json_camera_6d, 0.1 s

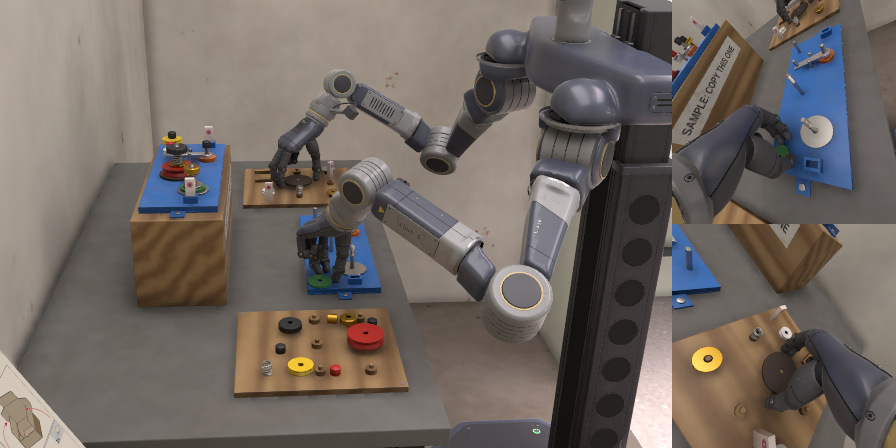R -87 -105 1929, -2 92 40, -87 18 -46, 77, tips 15 1 125, 23 92 126, 6 92 126, -10 40 66, -21 39 60. L -13 84 1498, -2 92 40, 60 33 -73, 22, tips 15 -28 124, 24 -65 125, 6 -65 125, -10 -40 66, -21 -39 60. Base. Camera 693, 2 -92 -40
{"right": {"position": [-0.087, -0.105, 1.929], "rotation": [0.498, 0.358, -0.790, -0.867, 0.183, -0.463], "gripper": 0.077, "thumb": [0.015, 0.001, 0.125], "index": [0.023, 0.092, 0.126], "middle": [0.006, 0.092, 0.126], "ring": [-0.010, 0.040, 0.066], "little": [-0.021, 0.039, 0.060]}, "left": {"position": [-0.013, 0.084, 1.498], "rotation": [0.800, -0.227, 0.555, 0.600, 0.331, -0.729], "gripper": 0.022, "thumb": [0.015, -0.028, 0.124], "index": [0.024, -0.065, 0.125], "middle": [0.006, -0.065, 0.125], "ring": [-0.010, -0.040, 0.066], "little": [-0.021, -0.039, 0.060]}, "base": [0.000, 0.000, 0.000]}

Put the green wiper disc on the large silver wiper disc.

{"right": {"position": [-0.087, -0.105, 1.929], "rotation": [0.498, 0.357, -0.790, -0.867, 0.183, -0.463], "gripper": 0.077, "thumb": [0.015, 0.000, 0.125], "index": [0.023, 0.093, 0.126], "middle": [0.006, 0.092, 0.126], "ring": [-0.010, 0.040, 0.067], "little": [-0.021, 0.039, 0.060]}, "left": {"position": [-0.021, 0.088, 1.489], "rotation": [0.800, -0.226, 0.556, 0.600, 0.331, -0.728], "gripper": 0.022, "thumb": [0.015, -0.028, 0.124], "index": [0.024, -0.065, 0.125], "middle": [0.006, -0.066, 0.125], "ring": [-0.010, -0.040, 0.066], "little": [-0.021, -0.040, 0.060]}, "base": [0.000, 0.000, 0.000]}
